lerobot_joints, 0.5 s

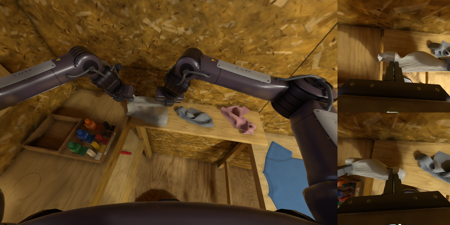R joints 84 22 -84 93 -71 -21 152, 561 24 1168, 38 26 -89, 9 -97 -24, 2. L joints 89 50 -91 97 -66 -9 124, 589 189 1160, 37 -18 -91, -22 -97 10, 2. Torso joints 930. Base. Head 0 52. Camera 134 1 1634, 62 0 -79, 0 -100 0
{"right_j1.pos": 84.2, "right_j2.pos": 22.5, "right_j3.pos": -83.5, "right_j4.pos": 92.8, "right_j5.pos": -71.0, "right_j6.pos": -20.7, "right_j7.pos": 152.4, "right_grip.pos": 2, "left_j1.pos": 89.4, "left_j2.pos": 50.1, "left_j3.pos": -90.6, "left_j4.pos": 97.4, "left_j5.pos": -66.1, "left_j6.pos": -9.5, "left_j7.pos": 123.9, "left_grip.pos": 2, "t1.pos": 929.6, "forward.pos": 0.0, "left.pos": 0.0, "turn_left.pos": 0.0, "pan.pos": 0.0, "tilt.pos": 51.6}

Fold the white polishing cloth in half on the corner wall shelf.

{"right_j1.pos": 84.0, "right_j2.pos": 19.5, "right_j3.pos": -84.7, "right_j4.pos": 88.0, "right_j5.pos": -71.5, "right_j6.pos": -21.7, "right_j7.pos": 152.9, "right_grip.pos": 0, "left_j1.pos": 89.8, "left_j2.pos": 46.9, "left_j3.pos": -92.8, "left_j4.pos": 91.6, "left_j5.pos": -64.5, "left_j6.pos": -7.2, "left_j7.pos": 121.4, "left_grip.pos": 0, "t1.pos": 930.7, "forward.pos": 0.1, "left.pos": 0.0, "turn_left.pos": 0.0, "pan.pos": -0.1, "tilt.pos": 51.6}
